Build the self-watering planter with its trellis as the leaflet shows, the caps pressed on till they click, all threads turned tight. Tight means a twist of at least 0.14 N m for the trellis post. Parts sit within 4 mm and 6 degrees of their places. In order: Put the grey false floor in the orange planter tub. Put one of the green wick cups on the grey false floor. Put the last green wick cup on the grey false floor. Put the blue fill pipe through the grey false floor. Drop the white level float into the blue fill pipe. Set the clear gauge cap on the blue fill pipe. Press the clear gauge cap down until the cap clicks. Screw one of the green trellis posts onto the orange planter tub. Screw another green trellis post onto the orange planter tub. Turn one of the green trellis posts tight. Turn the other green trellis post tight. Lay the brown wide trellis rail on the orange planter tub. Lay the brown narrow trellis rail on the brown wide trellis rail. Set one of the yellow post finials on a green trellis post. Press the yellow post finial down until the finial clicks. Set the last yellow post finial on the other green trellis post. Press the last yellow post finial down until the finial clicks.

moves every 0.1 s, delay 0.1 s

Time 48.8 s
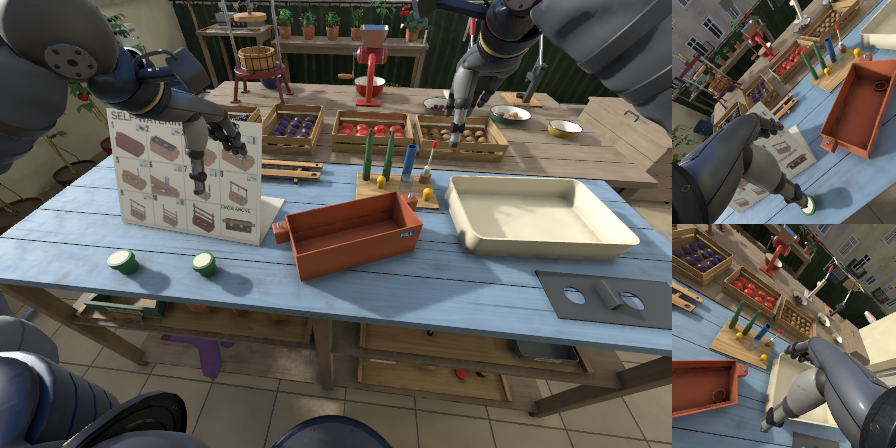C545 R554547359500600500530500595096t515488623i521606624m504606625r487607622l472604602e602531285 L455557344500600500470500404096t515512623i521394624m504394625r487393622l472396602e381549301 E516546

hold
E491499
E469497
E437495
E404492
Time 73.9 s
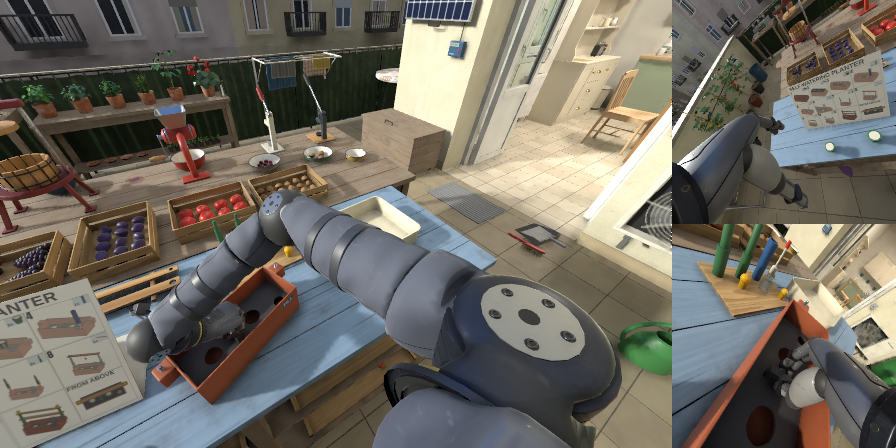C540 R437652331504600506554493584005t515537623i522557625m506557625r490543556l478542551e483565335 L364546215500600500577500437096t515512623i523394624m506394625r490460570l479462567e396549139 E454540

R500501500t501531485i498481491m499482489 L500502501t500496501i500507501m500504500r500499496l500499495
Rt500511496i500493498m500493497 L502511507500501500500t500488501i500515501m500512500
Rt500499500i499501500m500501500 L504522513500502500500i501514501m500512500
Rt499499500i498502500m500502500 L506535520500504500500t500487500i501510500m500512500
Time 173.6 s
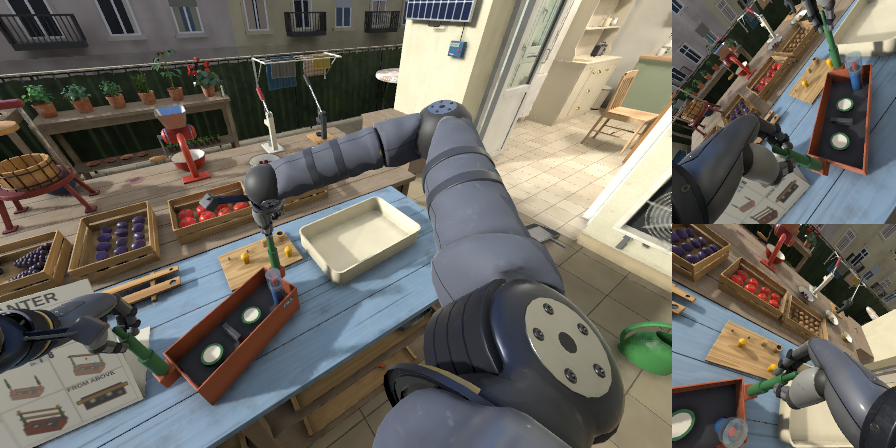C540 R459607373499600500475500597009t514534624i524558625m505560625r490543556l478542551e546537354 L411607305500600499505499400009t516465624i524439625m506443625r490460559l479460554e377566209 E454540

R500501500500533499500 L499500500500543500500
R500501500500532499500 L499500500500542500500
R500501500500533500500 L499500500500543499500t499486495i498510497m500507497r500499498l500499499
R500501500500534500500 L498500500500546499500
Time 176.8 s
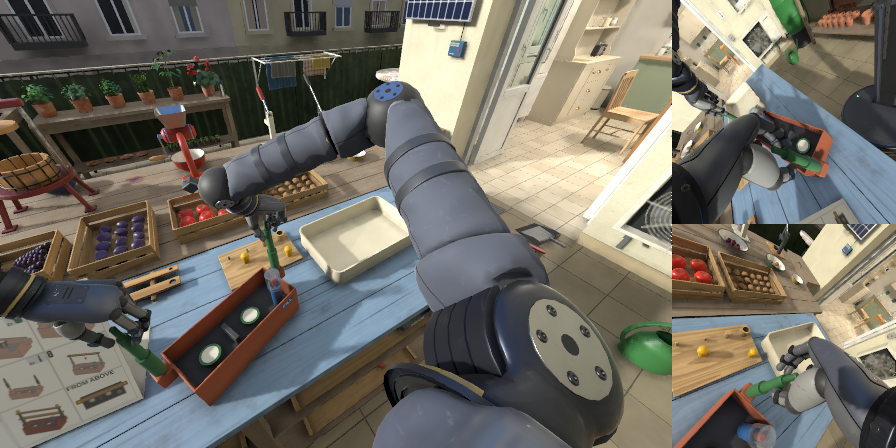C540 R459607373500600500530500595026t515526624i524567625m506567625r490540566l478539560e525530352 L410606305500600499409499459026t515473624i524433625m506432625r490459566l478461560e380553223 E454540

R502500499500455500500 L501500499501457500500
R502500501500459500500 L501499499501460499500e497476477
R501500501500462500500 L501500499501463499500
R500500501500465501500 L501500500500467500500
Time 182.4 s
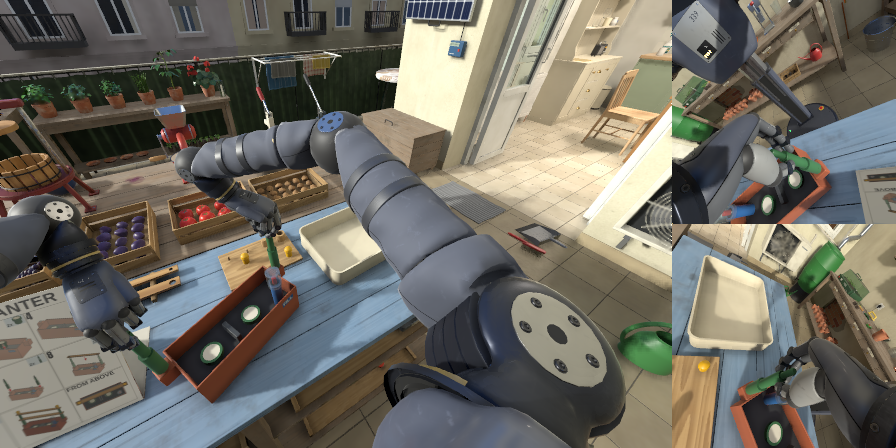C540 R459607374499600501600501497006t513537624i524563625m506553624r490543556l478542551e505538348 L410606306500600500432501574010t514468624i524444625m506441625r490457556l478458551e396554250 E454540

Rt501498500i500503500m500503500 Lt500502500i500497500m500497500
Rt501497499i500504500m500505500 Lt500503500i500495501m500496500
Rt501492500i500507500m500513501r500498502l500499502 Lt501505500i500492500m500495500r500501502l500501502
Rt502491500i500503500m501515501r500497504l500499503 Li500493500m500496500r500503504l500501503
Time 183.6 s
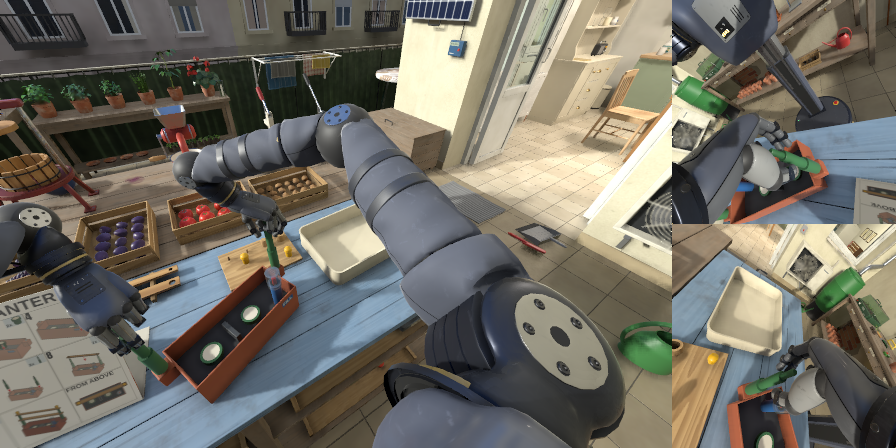C540 R459607373500600500596500529026t515526624i524567625m506567625r490540565l479539559e507536348 L410607305500600500413500549026t515474624i523433625m506433625r490460564l478461559e392553245 E454540

R501500499500451500500e528484505 L500499499501454500500e477501458
R502500499500452500500 L501500499501453500500
R502500499500452501500 L501499499500453500500e481494455
R501500499500451501500e546506510 L501499499500453499500
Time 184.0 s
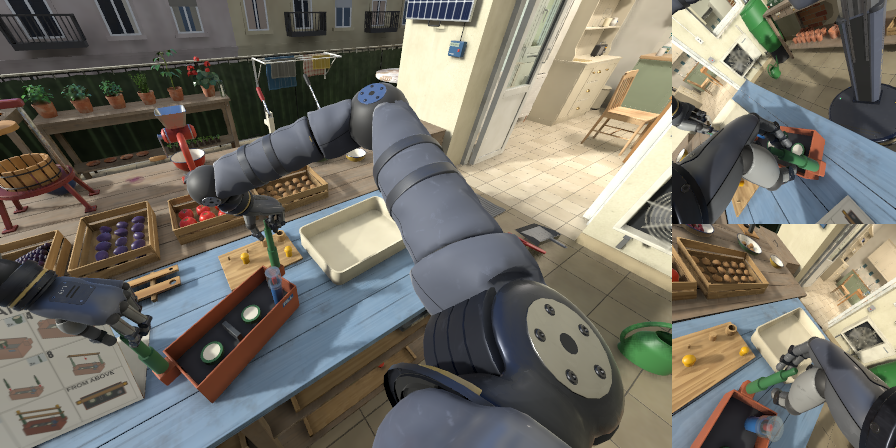C540 R459607373500600500550500586026t515526624i524567625m506567625r490540566l479539559e519530351 L410607305500600499402500480026t515474624i523433625m506433625r490460565l478460559e382554229 E454540

R501500500500452500500 L501499499501453500500
R502500501500455500500 L501500500501456500500
R501500500500459501500 L501500500501461500500e497476479
R501500500500462501500e538513501 L500500499501464500500e501468486
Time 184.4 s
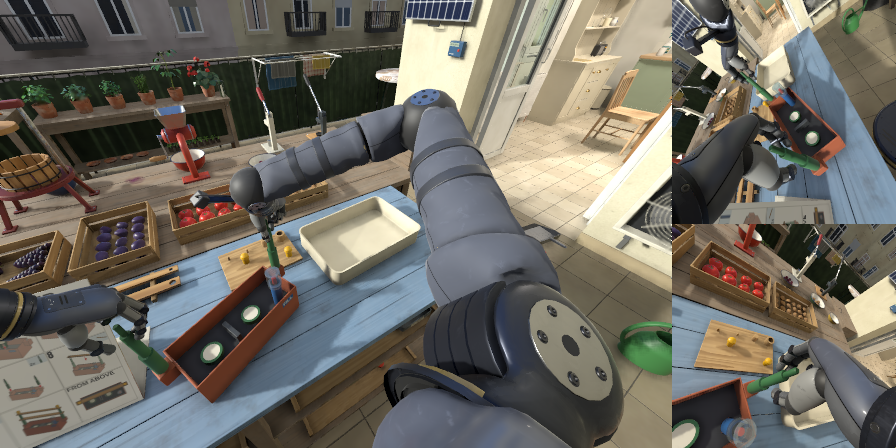C540 R459607373500600500481500598026t515526624i524567625m506567625r490540566l479539559e539532354 L410607305500600499437500422026t515474624i523433625m506433625r490460566l478460559e376549213 E454540

R501500501500465500500 L500499499500467499500
R501500501500468500500 L501499500500469499500
R500500501500469500500 L501500500500470500500e503487502
R500500500499468500500 L501500500500469500500e499510503
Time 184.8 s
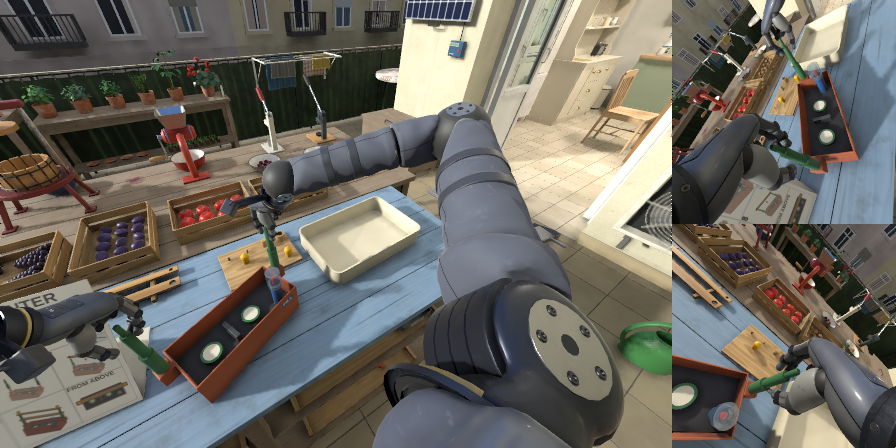C540 R459607373500600500434500575026t515526624i524567625m506568625r490540566l479539559e553537353 L410607305500600500481500402026t515474624i524433625m506433625r490460566l478460559e377536209 E454540

R501500500499467500500 L500500500500468500500e496526503
R500500501500466500500 L499500500500467500500e498524509
R500500501500466501500e506510500 L499500501500467500500
R500500501500467501500e504522502 L500500501500468500500
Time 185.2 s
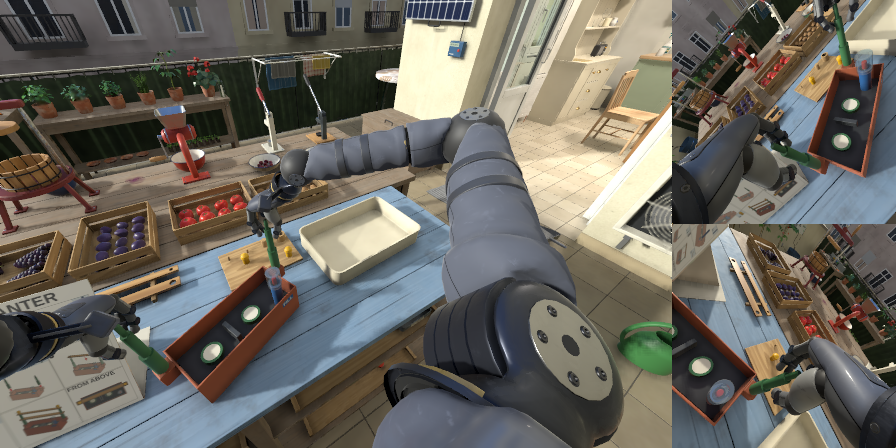C540 R460607374501600500406501534026t515526624i524567625m506568625r490540566l479539559e559539352 L410607305500600500529500404026t515474624i524432625m506433625r490460566l478460559e377544211 E454540

R501500501500467500500e497528504 L501500501500468500500
R501500500500463500500e490529505 L501500501500465500500
R500501500500458500500i500499500m500499500 L500501500500462500500t500499500i500501500m500501500
R499501500500455500500t500503500i500496500m500495500 L500500500499458500500t500495500i500505500m500505500
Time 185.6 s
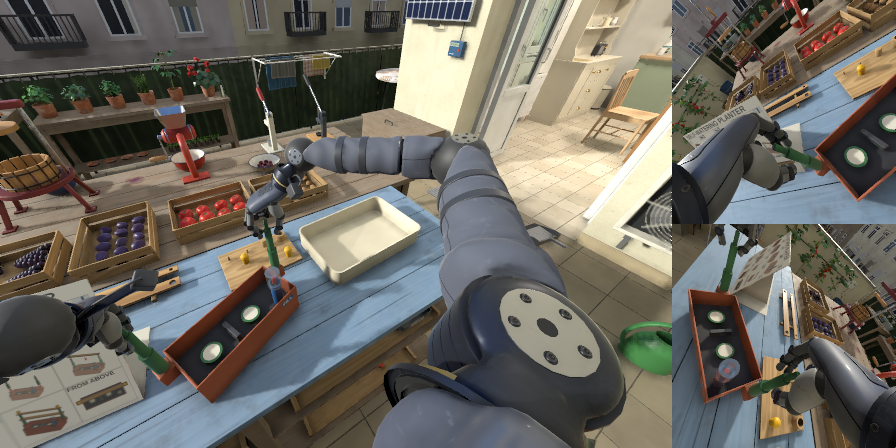C540 R460607374501600500402500481026t515526624i524567625m506567625r490540566l479539559e557549353 L410607305500600501573500432026t515474624i524433625m506433625r490460566l478460559e379544222 E454540

R498499500500453501500 L500500501499455500500e519502541
R499499500500458501500t500503500i500495500m500495500 L500501501499461500500t500496500i500505500m500505500
R500499500500468500500t500503500i500495500m500495500 L501500500499470500500t500496500i500505500m500505500e514493523
R500500499500481500500i500495500m500495500 L501500499500482500500i500505500m500505500e510489514
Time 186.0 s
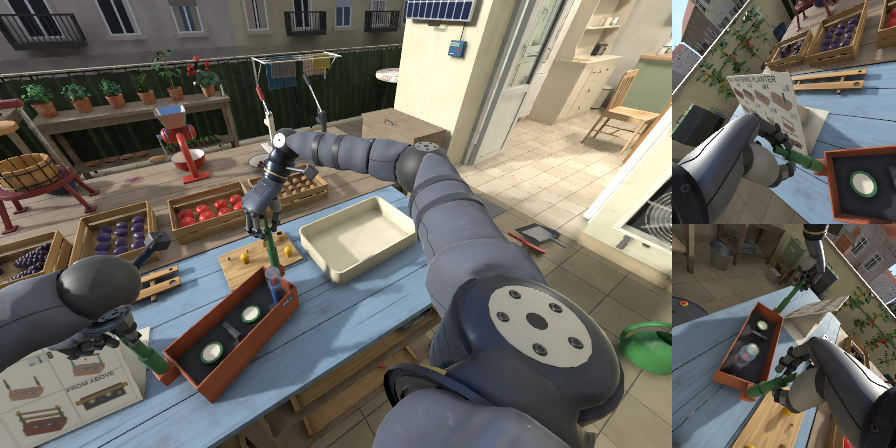C540 R460607374500600499433499426018t515529624i524562625m506562625r490540566l479539559e543554355 L411607305500600500599500486015t515469624i524438626m506439625r490460566l478460559e387545237 E454540

Rt500503501i499495500m500495500 Lt500496500i500500499m500505500
Rt500498500i499495500m500499500 Lt501501500i500499499m500505500
Ri500495500 Lm500505500
R500500500i500495500m500500499 Lm500505500
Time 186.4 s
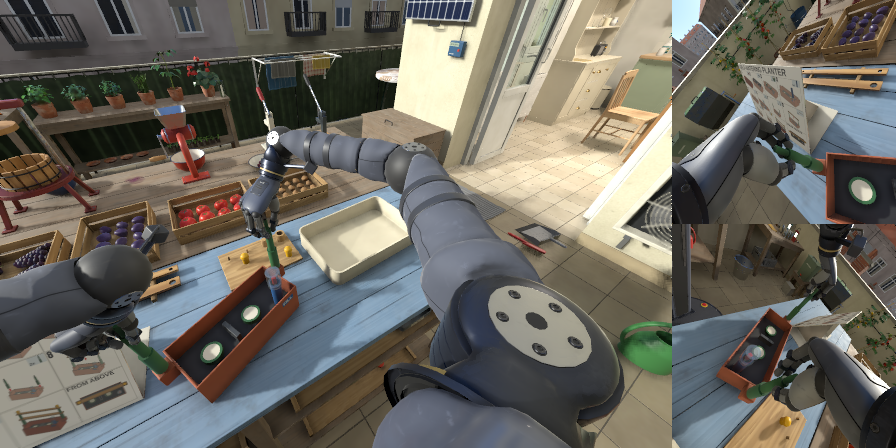C540 R460607374500600499442499419013t515529624i523556625m507559626r490540566l479539559e537554356 L411607305500600500600500496011t515468625i524438625m506445626r490460566l478460559e389542241 E454540

Rt500501500i500496500m500498499 Lt500495499i499501500m500501499
Rt501508499i499498499m500496499r500500499l500500499 Lt500490498i499503499m500502498r500500498l501500498
R501500500501507500500t501512498i499497498m499494498r500500497l501500497 L501500500500507500500i499504499r500500497
R501500500501518500500t501511497i499496497 L500500500500517500500t501490497i499505499m500503498l501500497
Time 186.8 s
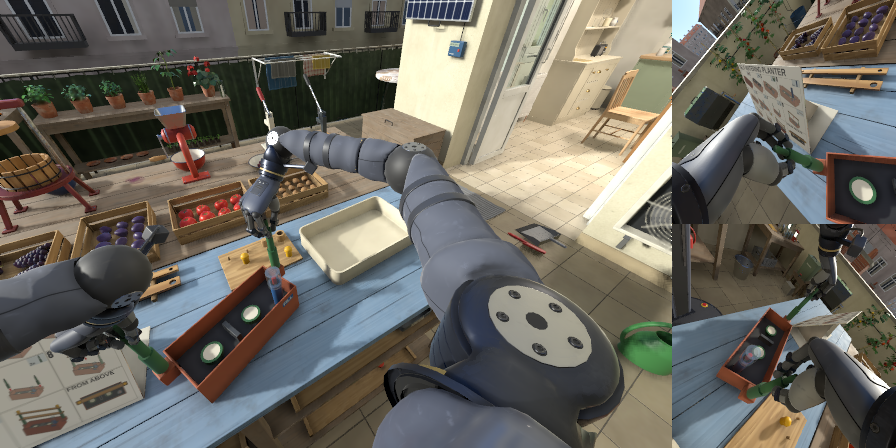C540 R460607374500600500440500420011t515530624i524553626m507558625r490540566l478539559e538554356 L411607305500600500600500495008t515466624i524438625m506447625r490460564l479460558e389542241 E454540

R501500500500531499500t501511497i499495498m499493497r500500497l501501497e530495499 L500499499500529500500t501490497i499506498m500504498r500500497
R501500500500542499500t502511497r500500497 L500499499500539500500t501490497i499507498r500500497l500500498e483493467
R501500500500545500500t502513496i498494498m500491496r500500497l500500498 L500499499500543500500t500489497i499508498m500504498r500500497l500500498
R501500499500543501500t502515495m500490495r500500497l500500498 L500499499500541500500t500487496i499509498m500504498r500500497l500500498e485498464
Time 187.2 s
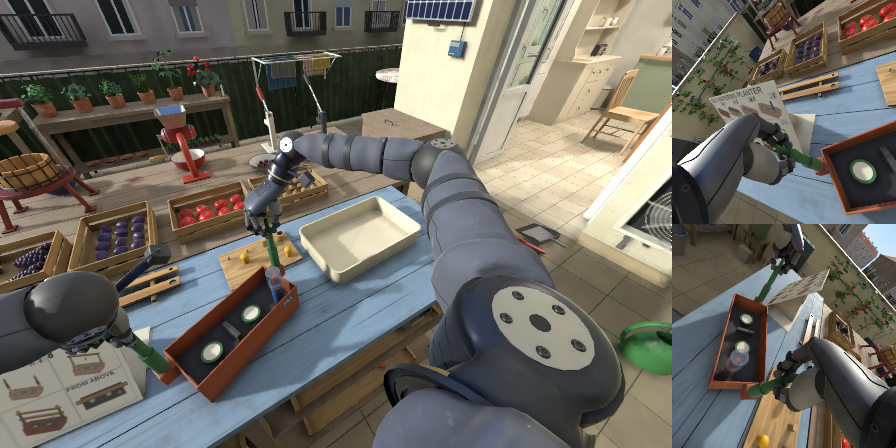C540 R460607374501600500409501459009t514532624i524553625m506559626r490540562l479540555e550552355 L411607305500600500586500449007t516465624i524437625m506448624r490460561l479460555e384541232 E454540

R501500499500541501500i498494497r500500497l500500498 L500500499500538499500t500486495i499511497m500504498l500499498
R501500499501538500500t503516495i498493497m499489495l500501498 L500500499501536499500t500486495r500499498l500499498
R501500499501536500500r500501498l500501498 L500500499501534500500t500485495i498512496m499505498l500499498e493500473
R501500499500536500500 L500500499500534500500r499499498l500499498
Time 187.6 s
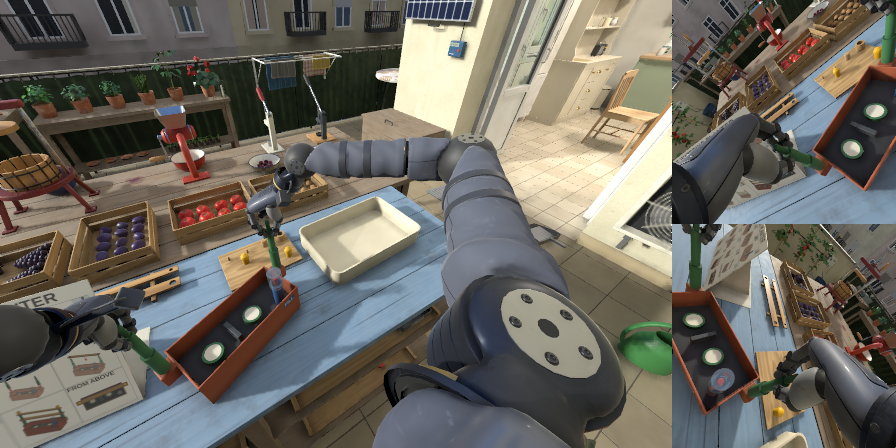C540 R460607374500600500402500518008t514532624i523553625m506558625r490540558l479541553e560549353 L410607305500600500544500410005t516464624i525437626m506450623r491459558l479459553e378541217 E454540

R501500499500537500500t502513496i499494498m500490496r500501498l500501498 L500500499500534499500i497513496m500502500r499499499e497496482
R500500500500537500500t502510498i500495499m500491497r499501499 L499500499500534499500
R499500500500536500500t502510497 L499500499500533500500i498514495r500498499
R499500499500535500500t502512497i499495498m500491496r500502499 L499500500500532500500
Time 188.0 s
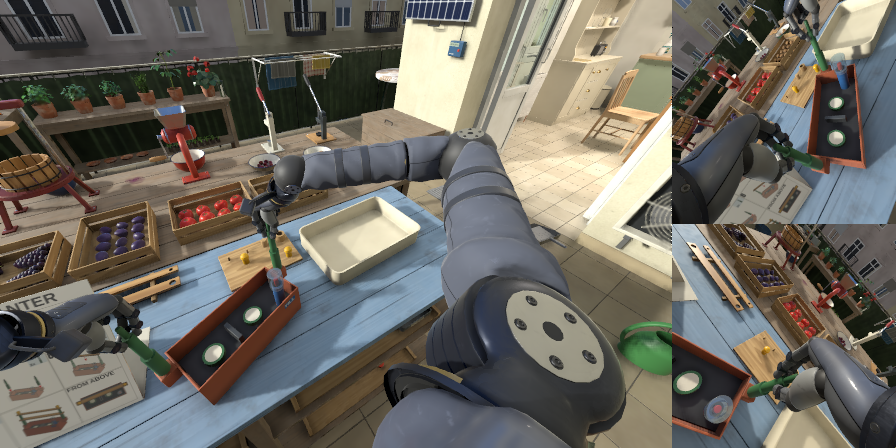C540 R460607373500600500426500567009t514531624i524552625m506558626r490541556l478542551e559547353 L410607305500600500493500400003t516463624i524436626m506451623r490458557l478459551e377540209 E454540

R500500499500534500500t502514496 L499500500500532499500
R499500499500537500500t502516495i498495497m500490495 L499500500500535499500e497536502
R499500499500540500500t502514496i499495498 L499500500500538500500e500546511
R498500499500542499500t502516495r499500500 L498500499500541500500t501488496i497513496m500498501
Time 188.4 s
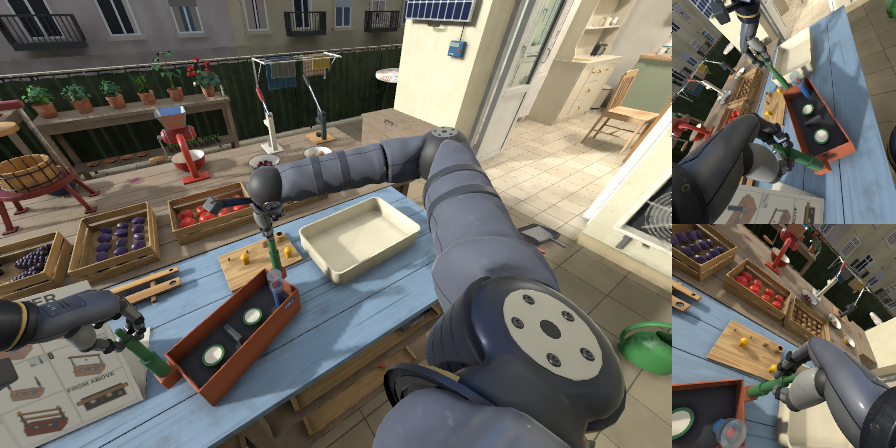C540 R459608373500600500472500596009t514531624i523552625m506558626r490543556l478542550e549547355 L410608305500600500445500417003t515463624i525437626m506452623r490457556l478459551e375549209 E454540

R499500500500546499500t502517495 L499500499500544500500t500491497i497511497m500497502
R499500500500549500500i498495498m499489495e455502498 L500500500500546500500t501489496i497513496m500498501
R499500500500549500500e455497495 L500501501500547500500t501491497i498513496m500498501
R499501500499549499500e457488492 L500501501500547500500
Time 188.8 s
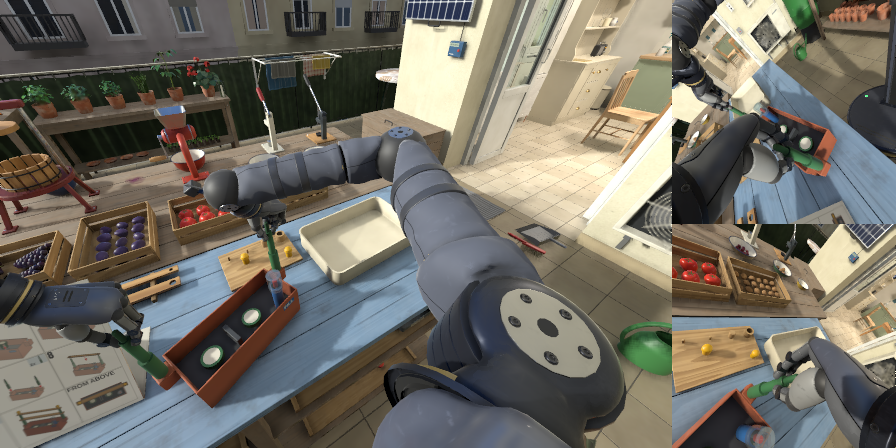C540 R459607373500600500541500591008t514532624i524552625m506558626r490543556l478542550e531547356 L410607305501600500405501469004t515463624i524436626m506451624r490457556l478459551e379559221 E454540

R498501500499549499500e457477488 L499500500500547501500t501490497e520492545
R498501499500549500500e458474485 L499500499500547501500t501489496i497514495m500499500
R498500500500550500500e465487486 L499501500500547501500t501491497i497513496m500498501
R499500501500544500500e474499490 L499500500500542501500i498512496
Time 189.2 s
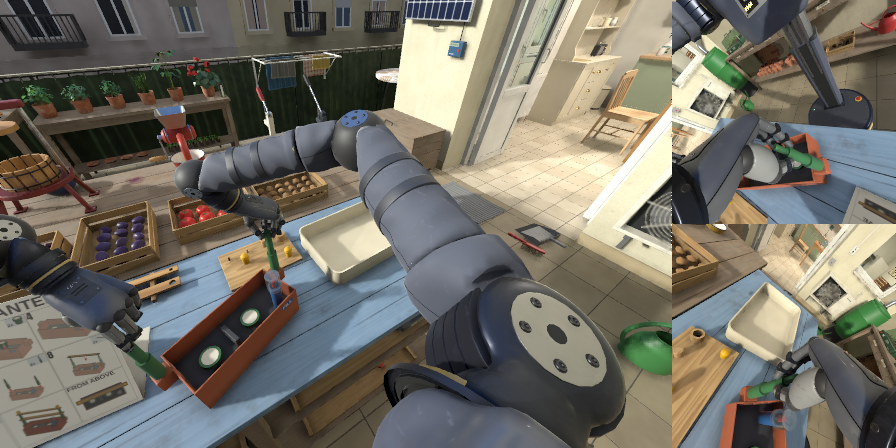C540 R459607373500600501592499539008t514532624i523552625m506558626r490543556l478542550e513539351 L410607306501600501408501539004t515463624i524437626m506451624r490457556l478459551e388557239 E454540

R499500501500534500500e482500492 L500500500499532501500t502490497e517488523
R499500501500521501500t502508498i499497499m500494497 L500500500499520501500t501495498i499506498m500499500
R499500501500509501500t501500500i500501500m500499500 L499500500500509500500t500499500i499500500m500500499e505494506
Rt500499500i500502500m500501500 Lt500501500i499498500m500498500
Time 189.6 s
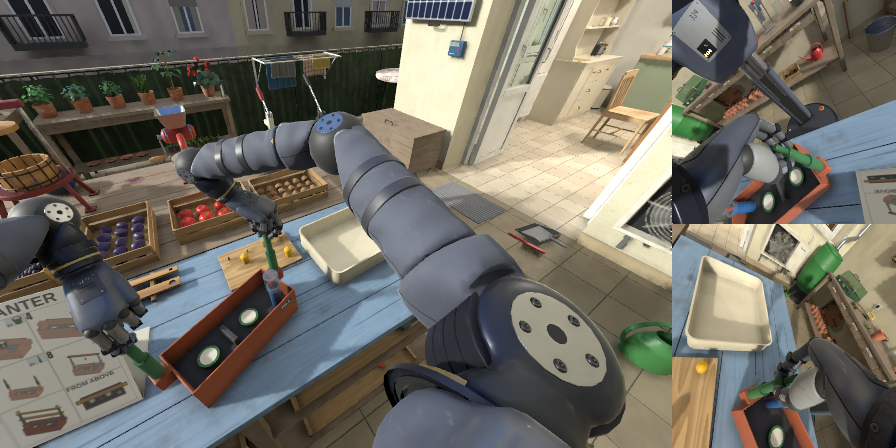C540 R459607374500600500600500497009t513531624i523552625m506558626r490543556l478542550e504539348 L410607306500600500432501573005t515464624i524437626m506451623r490457556l478459551e395554250 E454540

R499500500t500498500i500503500m500503500 Lt500503500i500497500m500496501
Rt501497500i500504500m500503500 Lt500504500i500497500m500495501
Rt501493500i501512500m500508499r500499502l500499501 Lt500508500i500493499m500485501r500501502l500501501
Rt501496500i500511500r501497503l501498505 Lm501481501r500503503l501503503
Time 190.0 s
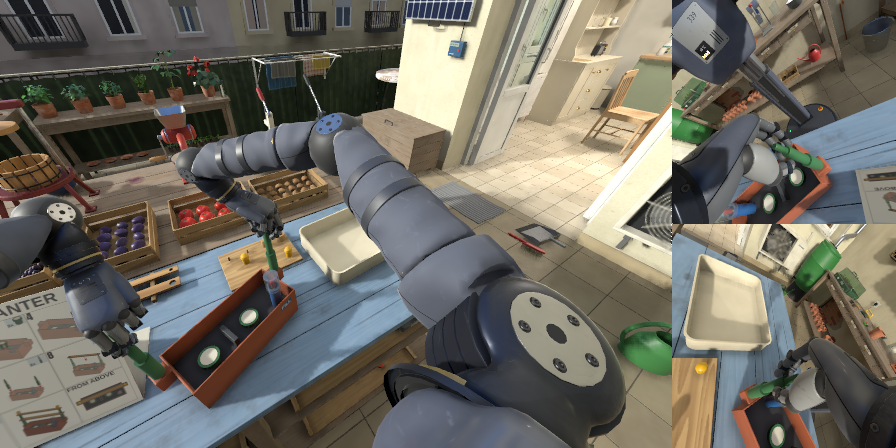C540 R459608374500600500600500496016t514528624i523556625m506562626r490543556l478542550e504539348 L410607306501600500433501574012t515467624i524433626m505448623r490457556l478459551e396553250 E454540

Rt501499500r500498506l500499504 Lt500505500i500499500m501481502r500502506l500502505
Rm500501500r500499504l501498504 Li500504500m501493501r500501504l500501503
Ri500501500l500499504 Lm500501501l500500502
R500500500500494500500t500501500r500500502l501499504 L500500500500494500500r500500502l501500502
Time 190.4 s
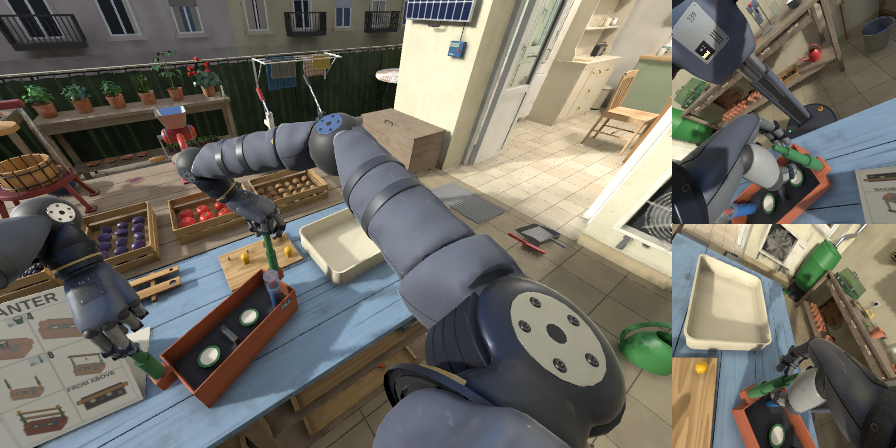C540 R459608374500600500600500496027t515525624i523566625m506568625r490540561l478539556e504539348 L410607306501600500433501574028t515473624i524431625m507429625r490460562l478461556e396553250 E454540

R500500500500485500500r500500502 L500500500500485500500
R500499499500473500500r500500502 L500500499500474500500m500501500r500500502l501500502
R501499499500460500500r500500502l500500501e516483503 L500500498500462500500r500500502l500500502e480501472
R501500499500453500500r500500502 L500500498500455500500r500500502
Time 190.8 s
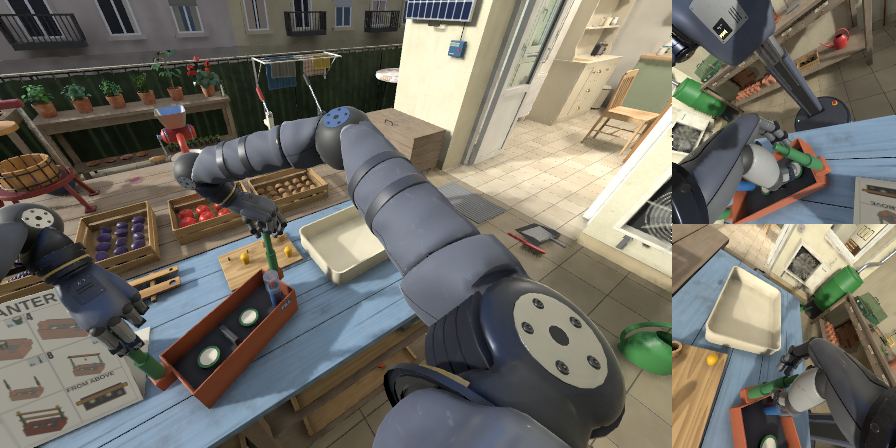C540 R459608374500600500596500527026t515526624i523567625m506568625r490540564l479539559e507537349 L410607305500600500414500550026t515474624i524433625m506432625r490460564l479461558e393554246 E454540

R501499498500452500500r500500502 L500499498500454500500r500500502
R501499499500452500500e517494505 L501499499501453500500l500500501e478498456
R501500500499451500500 L501500500501453500500
R502500499499451501500e546503510 L500499499500453499500
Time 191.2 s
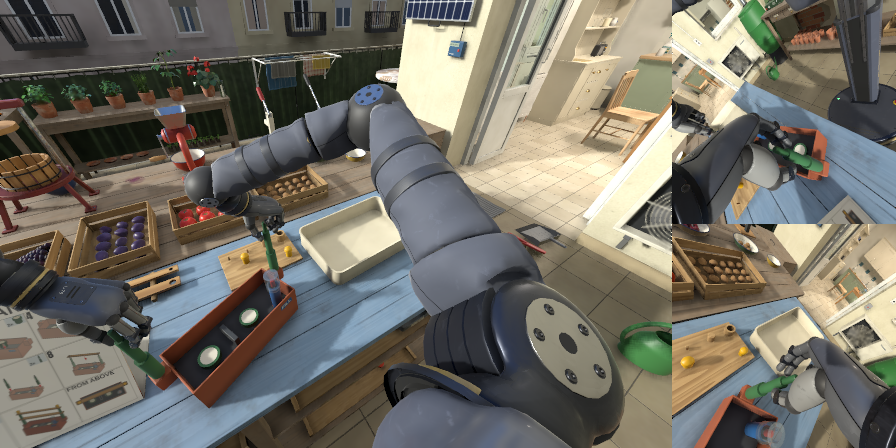C540 R459607373501600500552499585026t515526624i523567625m506568625r490540566l479539560e518530351 L410607305500600499402499482026t515474624i524433625m506432625r490460566l478461559e382554229 E454540

R502500499500452501500 L501499499500453500500
R502501500500454500500 L502500500501456500500e493480469
R502500500500458500500e544514503 L502500500501461500500
R501500501500462500500 L500499499500464500500
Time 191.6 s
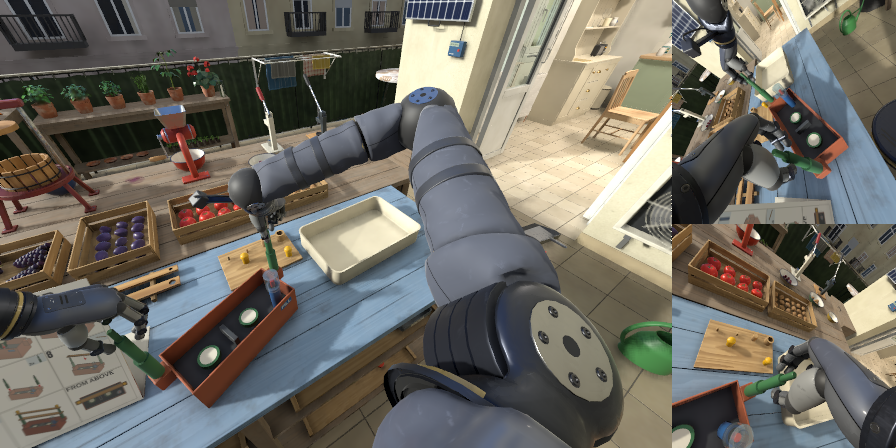C540 R459607373501600500482500598026t515526624i523567625m506568625r490540566l479539560e538531354 L410607305500600499436499424026t515474624i524433625m506432625r490460566l478461560e376547213 E454540

R501500502500466501500 L500499500500466499500e503468493
R501501501499468500500 L501500500500468499500
R501500500499468500500 L502500500500470500500e503487502
R501500501500468500500 L501500499500470500500e498510500
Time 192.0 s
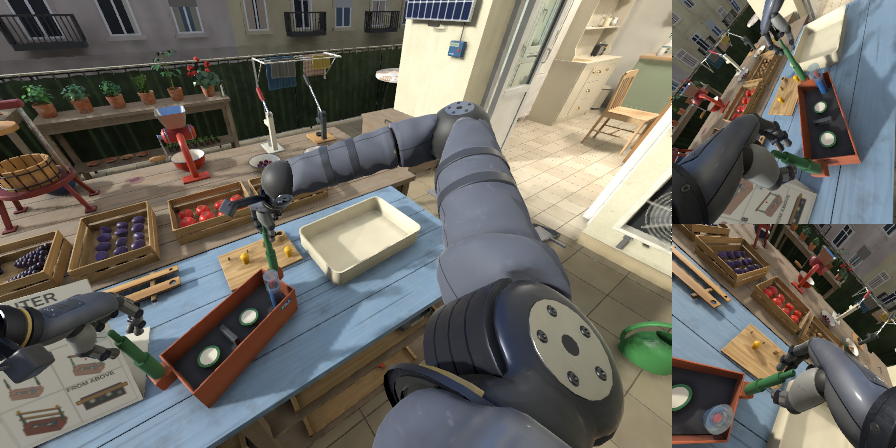C540 R460607373501600500435501576026t515526624i523567625m506568625r490540566l479539560e552537353 L410607305500600500480500402026t515474624i524433625m506432625r490460566l478461560e378535210 E454540

R500500501500468500500 L500500500500468500500e496525503
R499500500499468500500 L499500501500468500500e497525507
R500500501500468501500 L499500501500469500500
R500500501500468501500e503518502 L500499501500469500500
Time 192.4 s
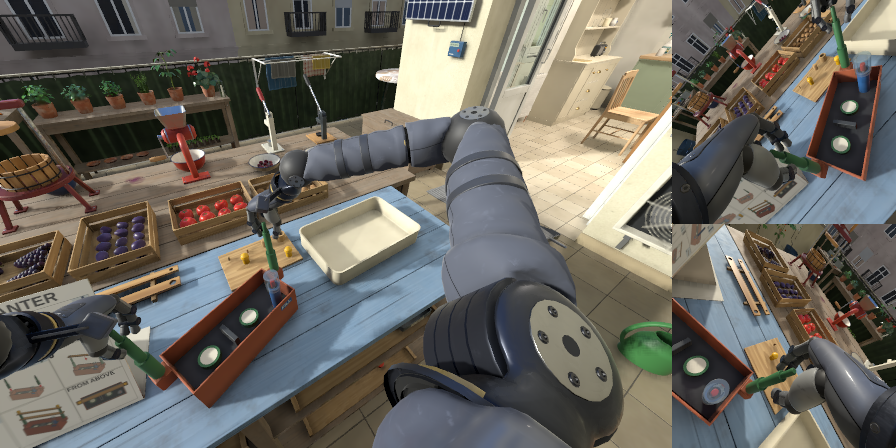C540 R460607373501600500407501537026t515526624i523567625m506568625r490540566l479539560e558538352 L410607305501600499527499404026t515474624i524433625m506432625r490460566l478461560e377542212 E454540

R501500501500468500500e501526503 L501499501500469500500
R501501501500464500500e494529504 L501500501500467500500
R500500501500460500500 L501501501500463500500
R500500500500456500500t500505500i500501500m500495500 L500500501499459500500t500496500i500504500m500505500
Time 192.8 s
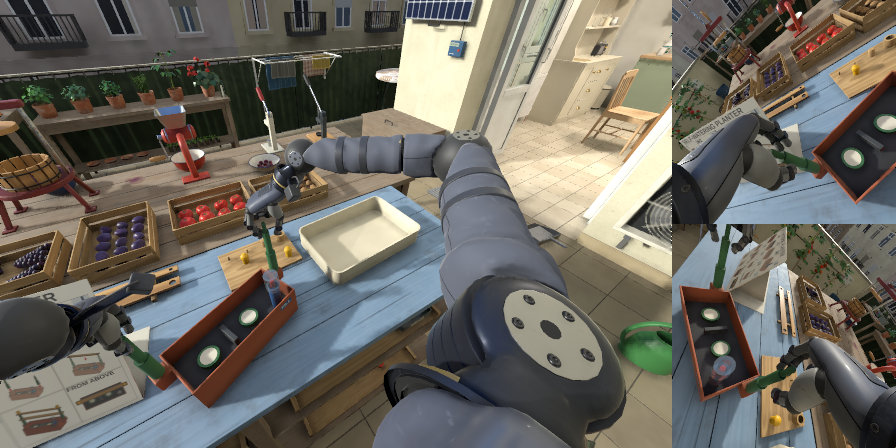C540 R460607374500600500401500486026t515526624i523568625m506568625r490540566l479539560e558548353 L410607305501600500570500429026t515474624i524433625m506432625r490460566l478461560e379543221 E454540

R500500500500453500500 L500500500499456500500e517502539
R500500500500456500500t500505500i500501500m501495500 L501501500499458500500t500496500i500504500m500505500
R499500500500465501500t500504500m501500500 L501500501499467500500t500496500i500505500m500505500e517496529
R500500499500477500500t500504500m500501500 L500500500499479500500m500501499e512488517
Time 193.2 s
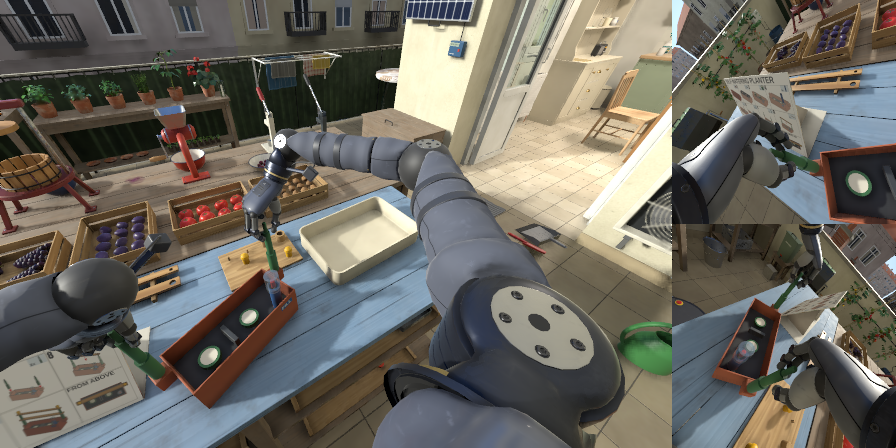C540 R460608374500600500430500428019t515531624i524569625m506563625r490540566l479539560e544553355 L411607305501600500599499483017t515469624i524437625m506436626r490460566l478461560e386545236 E454540

R501499499500490500500t500504500 L501500499500491501500t500496500i500505500
Rt500504500 Lt500496500i500505500
Rt500504500 L501499499500500500500t500496500i500505500
Rt500504500 Lt500501500i500505500m500501500
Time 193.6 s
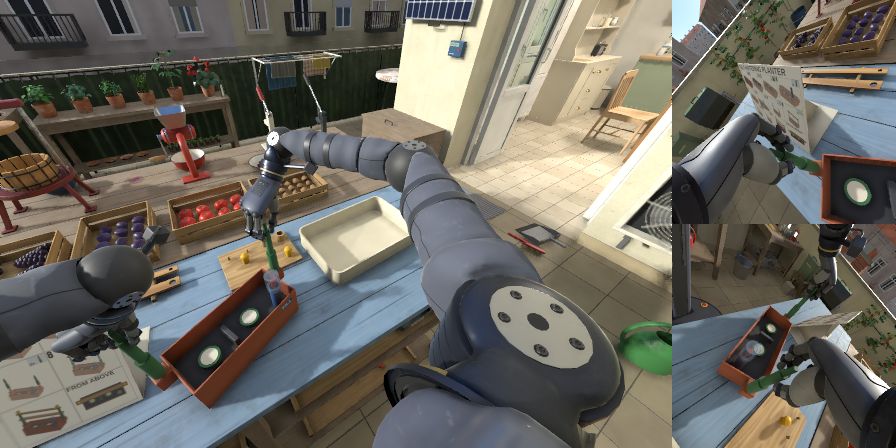C540 R460607374499600500442499419016t515536624i524569625m506564625r490540566l479539560e538554356 L411607305500600500600500496011t515465624i524443625m507436625r490460566l478461560e390541241 E454540

Rt500504500 Li500505500m500501500
Rt500504500 Lt500496499i499501499m500502499
Rt500501499m500499499 Lt501488497i499503498m500505498r500500498l501499498
Rt500505498i500498500m500496499r500500499l500500499 Lt501487496i498504497m499506497r500500497
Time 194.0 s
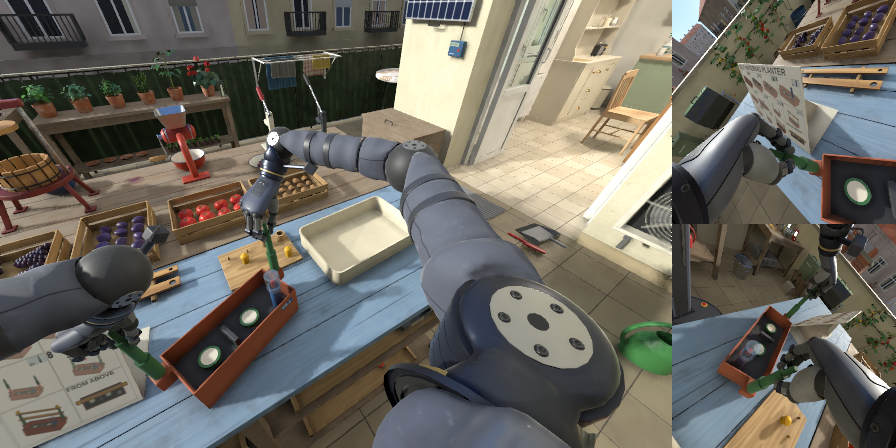C540 R460607374500600500441500419012t515540625i524570625m506565626r490540566l479539560e538553356 L411607305500600500600500496008t515465624i524446625m507436625r490460566l478461560e390541241 E454540

Rt501507497i500497499m500495498r500500497l501500497 Li499505498r500500497l501499497
Ri500496499 Lm499507498r500500497
R500499499500504499500t501508497m500495498r500500497l501501497 L499499499500504500500r500500497l500500498
R500499499500514499500t501510496i499496499m500495498r500500497l501501497 L499499499500513500500i499502499r500500497l500500498
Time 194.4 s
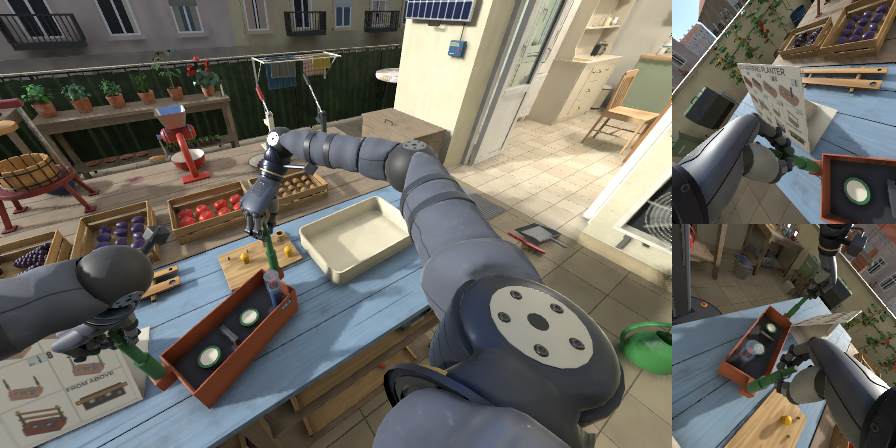C540 R460607374500600500441500420010t515541624i524568625m506563625r490540563l479539557e538553356 L411607305500600500600500495005t515463624i523448624m506436625r490460562l479460556e390542241 E454540

R501499499501527500500r500500497 L499499498500525500500t500489496i499502499r500500497l500500498
R501499499501539500500t501509497i499495499r500500497l500500498 L500499498500537500500l500499498e484494470
R501499498501545500500r500501497l500500498 L500500498501543500500t499488496i499504499m501507497r500499497l500499498
R500499499500544501500t502511496i499493499m500495498l500500498 L500500498501542500500t499486495m501508496l500499498e485497464
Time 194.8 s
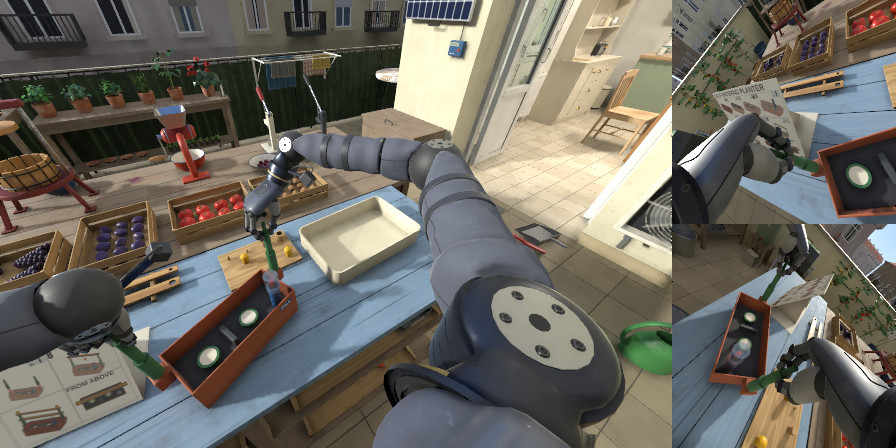C540 R460608374501600500411501455009t515542623i524569625m506562624r490540560l479540554e548553355 L410607305500600499588500453005t516462624i523448624m505437625r490460559l479459554e385540233 E454540

R499500499500541501500t502509497i499494499m500496499r500501498l500501498 L499499499500540500500i499505498l500499498
R499500500500539500500i499495499r500501498 L498499500500537499500m500509496r499499499
R500500500500537500500 L499500500501535499500t498486495e492502472
R500500500500536500500r499501499l500501499 L500499500501534500500
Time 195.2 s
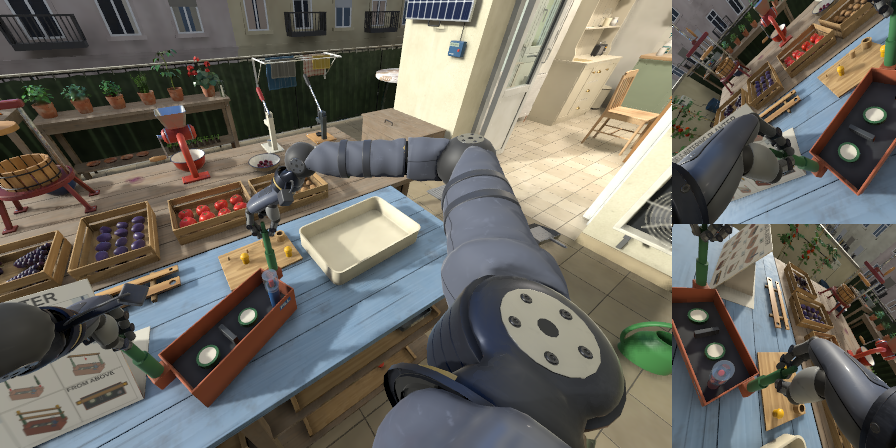C540 R460607374501600500401501514009t515541624i524568625m506562625r490541557l479541552e560549353 L410607305500600499548499412004t516462624i523449624m507436625r490458557l478458551e379540218 E454540

R500500500500536500500 L500499500500534500500i499503499r500499499
R499500500500536500500 L500500500500535499500e500486487
R499500501500536500500 L499500500500534499500e504475495
R500500501501534500500t502510496r500501499 L499499501501531500500
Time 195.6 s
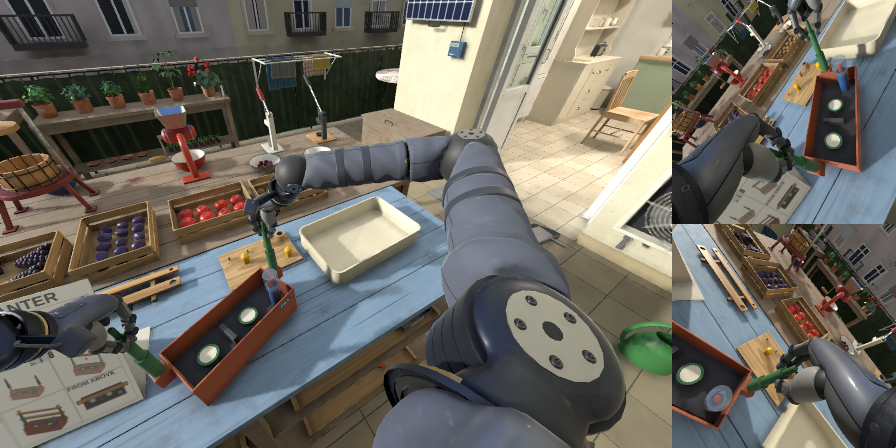C540 R460608373500600500422500563009t515541624i524568625m506562625r490542556l478542551e560547353 L410607305501600499497499400004t516462624i523449624m507436625r490457556l478458551e377538211 E454540

R500500501501533500500t503512495i499494498m500496498 L499499501501530500500
R499500500500533500500 L499500500501532500500
R499499500500535500500t503513495i498493498m500495498 L499500500500534500500
R499499500500538500500t503514495e464496503 L500500500500536500500
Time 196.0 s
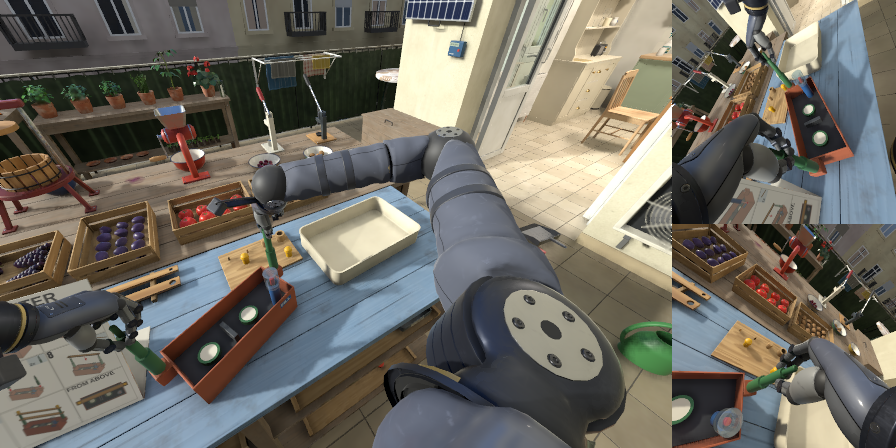C540 R460608373500600500463500593008t515541623i524568625m506561624r490543556l478542551e551547355 L410607305500600500452500412004t516462624i523449624m507436625r490457556l478458551e377540210 E454540

R499500501500542500500 L500500500500540500500
R500500501500546499500 L500500500500544500500e506519528
R500499500500549499500 L500500500500547500500
R500500500500550500500e455496494 L501500501500548500500t498487495i500502499m499511496e514507541
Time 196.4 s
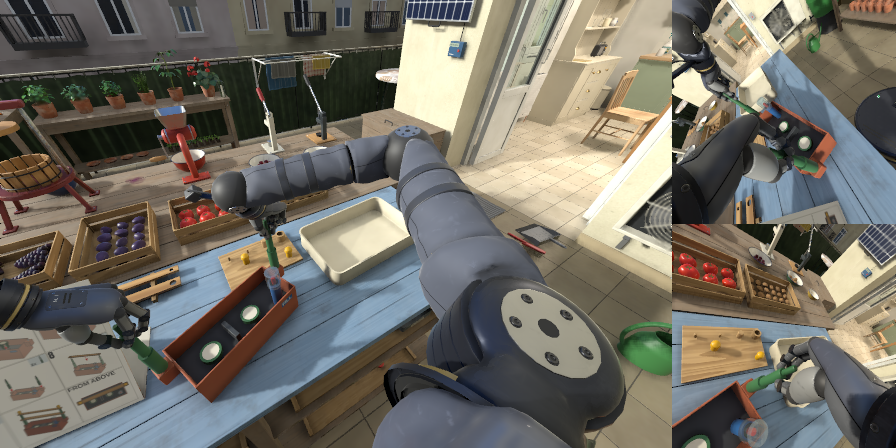C540 R459608373500600500528500596008t515541624i524568625m506560624r490543556l478542551e534547356 L410608305501600500410500457004t515461623i523449624m507435625r490457556l478458551e378551218 E454540

R500500500500549500500e458485491 L501500500500547500500
R501500501500549499500e459477487 L501500500500547501500
R501500501500549499500e463481486 L501500500500547501500
R501499501500548500500e469492488 L501500500500546501500
